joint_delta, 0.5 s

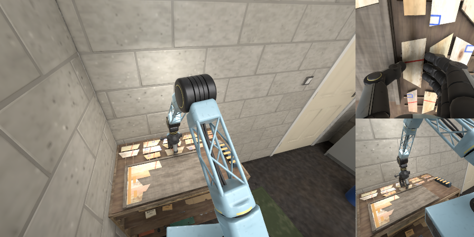R joints -19 46 -3 99 3 35 4, 717 193 46, -1 -1 -100, 98 17 -1, 43, tips 0 -35 176, 30 32 178, 0 32 178, -30 32 178. Torso joints 571. Base. Camera 27 200 885, 79 -4 -61, -5 -100 0

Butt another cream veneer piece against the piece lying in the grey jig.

R502503502503500492497497t500502500i500498500m500498500r500498500 B500500500
